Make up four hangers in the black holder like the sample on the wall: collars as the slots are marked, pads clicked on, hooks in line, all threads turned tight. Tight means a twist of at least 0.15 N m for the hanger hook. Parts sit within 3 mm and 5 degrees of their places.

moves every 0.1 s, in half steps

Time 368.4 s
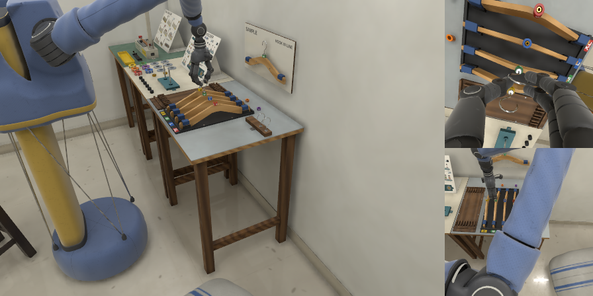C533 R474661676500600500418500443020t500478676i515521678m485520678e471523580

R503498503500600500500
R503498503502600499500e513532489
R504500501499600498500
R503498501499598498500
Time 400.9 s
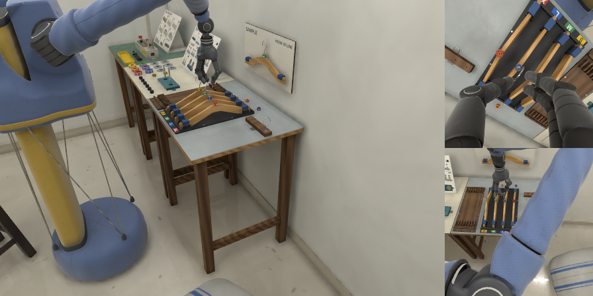C533 R483653660500600500409500542020t500478677i515521678m485520678e471523561

R490498501500400500500e493482511
R492498501500400500500e491480509
R492496501500400500500e491478509
R489496499500400500500e491478509
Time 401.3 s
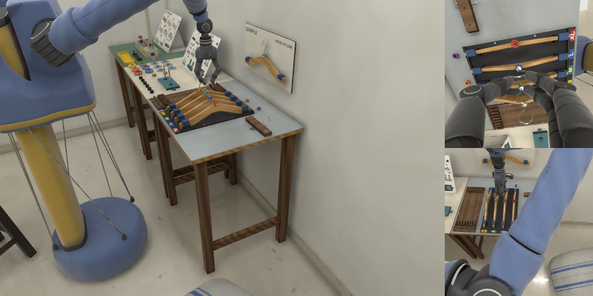C533 R482653660500600500405500469020t500478677i515521678m485520678e468518564

R489500499500406500500e500498500
R491512497500418500500e511526494
R493524498500442500500e511524501
R497532499500472500500e506512513
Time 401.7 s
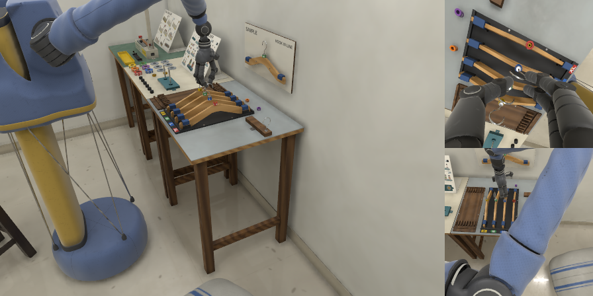C533 R481657660500600500433500426020t500478677i515521678m485520678e469519564

R499528503500512500500e508516512
R499516504500558500500e513528500
R501504504500588500500e514534491
R505498503499598498500
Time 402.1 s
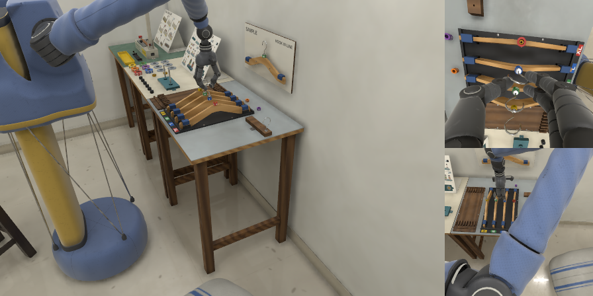C533 R482660660500600500407500462020t500478677i515521678m485520678e471523565

R504500501499600498500e513532489
R503500503500598500500
R503498503500598500500i500499499e511528490
R504498499499598498500t500501500
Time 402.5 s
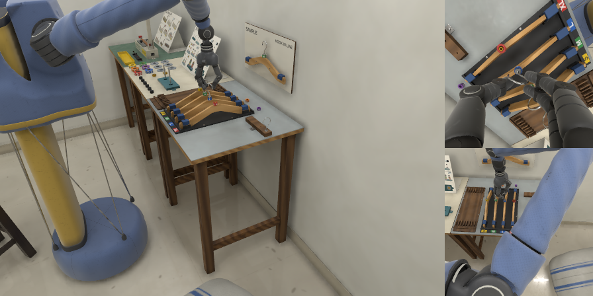C533 R483661660499600500406500534020t500478677i515520678m485520678e473529562

R504496499499600498500
R503498497499600498500e509528484
R501498496499598498500
R501496496500598500500e506522487
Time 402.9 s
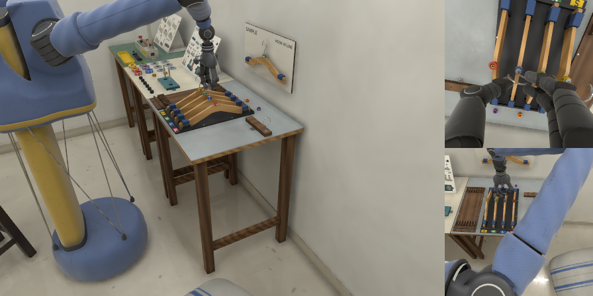C533 R484661659500600500454500589020t500478677i515520678m485520678e475534560

R499498496500600500500
R498498494499598498500
R496498493499598498500i500501501e507526483
R494498494500598500500e506522485
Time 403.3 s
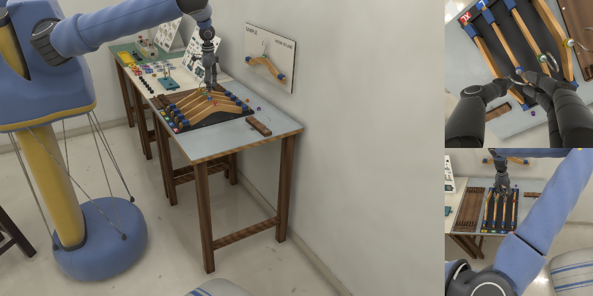C533 R485661658500600500525500597019t500479677i515521678m485520678e476539557

R494498496500598500500t500499500e506524485
R494498496499598498500i500499500
R492496496499588498500e503518491
R496490499500534500500e492474503
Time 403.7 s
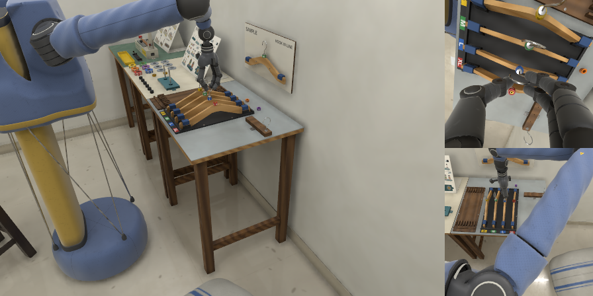C533 R484661656500600500578500562020t500478677i515521678m485520678e477543554

R499482503500470500500e487452511
R499464504500444500500e487456506
R499456504500446500500e489466499
R501466502500468500500
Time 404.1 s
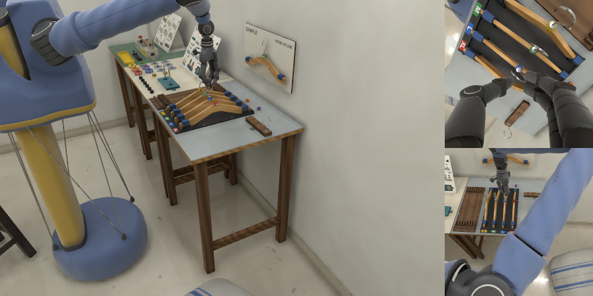C533 R484654657500600500552500586020t500478677i515520678m485520678e474533556

R498486501500488500500
hold
hold
hold
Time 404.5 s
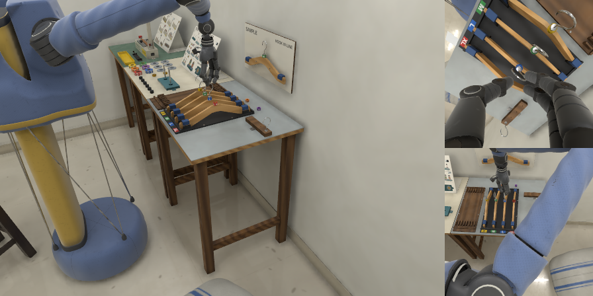C533 R484653657500600500550500587020t500478677i515520678m485520678e473532556

hold
R497496503500460500500
R500496506500420500500e496488512
R499498509500404500500
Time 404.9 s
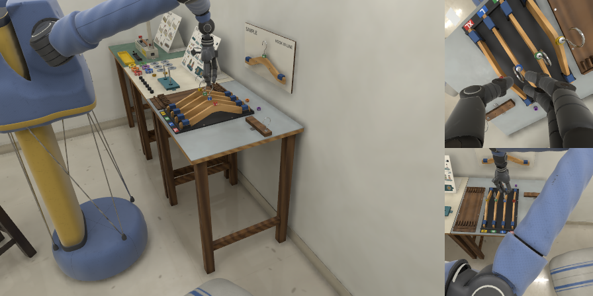C533 R485653658500600500514500599020t500478677i515520678m485520678e473530557

R496498508498402501500e494480515
R496496508498400501500
R496496506500400500500e492478513
R494498506500400500500
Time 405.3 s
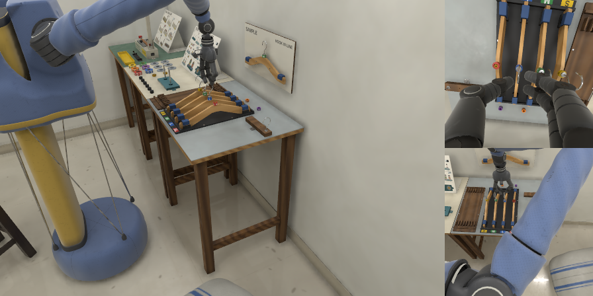C533 R484654659500600500444500583020t500478677i515520678m485520678e471525560

R493496504500400500500e492478513
R491496505501400502500e492478513
R491496505501400502500e491478511
R491496503500400500500e491480511
